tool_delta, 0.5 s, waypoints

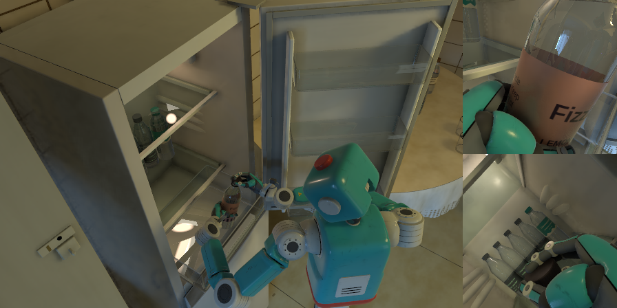R -48 870 794, -93 -27 -24, -25 -1 97, 10, tips 9 20 81, 15 34 79, 3 46 83, -7 30 39, -14 26 35. L -70 1008 790, 73 50 47, 49 10 -87, 47, tips 10 -3 82, 12 -61 83, 2 -58 84, -9 -60 81, -19 -60 72. Camera 2143, -5 69 72, 100 7 0

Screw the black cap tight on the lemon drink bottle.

R499502500483501501490t507534475i499497499m500475484r500499499l500501499 L501495498566498484485t502454484i501515501m501518495r501508499l502504501
